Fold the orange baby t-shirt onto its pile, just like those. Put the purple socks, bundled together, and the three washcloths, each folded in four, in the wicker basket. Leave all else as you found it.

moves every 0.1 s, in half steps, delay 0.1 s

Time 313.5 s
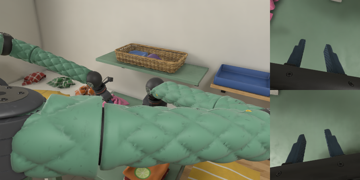C528 R530654461506596526587508450040e579572335 L472661501540589523556496417040e330572502

hold
hold
R496496500 L496498500
R494496501 L494498501
hold
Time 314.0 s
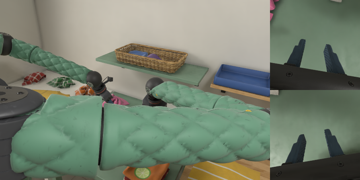C528 R529653461506596526587508450040e579572335 L471661501540589523556496417040e330572502

hold
hold
R494502505502502499500 L494498501
R488508513502504499497 L490498503
R481514521502506499500 L484498504e503494501
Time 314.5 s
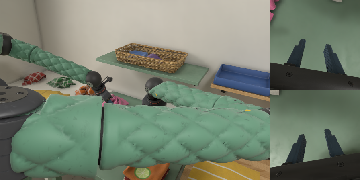C528 R529654462506596527586508450040e579573336 L471661501540589523556496417040e329572502

R478520527501508497500 L480500506498500501500e498494501
R473524534503510496500 L477498507
R471526540503512496500 L475500508498500501500
R474526540503514496500 L477500507498502501500
